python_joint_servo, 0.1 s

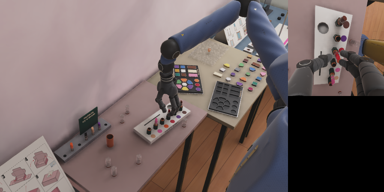R joints 117 45 -123 120 -69 21 -13, 611 -245 82, -18 7 -98, -98 10 19, 20, tips 0 -22 176, 15 21 178, -15 20 178. Torso joints 622. Camera 105 819 1211, 39 -64 -66, -83 -56 4
arm.servo_j([2.042, 0.789, -2.146, 2.096, -1.207, 0.362, -0.219])
arm.gripper.move(0.020)
arm.move_thumb(0.000, -0.022, 0.176)
arm.move_index(0.015, 0.021, 0.178)
arm.move_middle(-0.015, 0.020, 0.178)
torso.move(0.622)

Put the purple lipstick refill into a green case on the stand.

arm.servo_j([2.065, 0.787, -2.115, 2.084, -1.225, 0.405, -0.185])
arm.move_thumb(0.000, -0.022, 0.177)
arm.move_index(0.015, 0.022, 0.178)
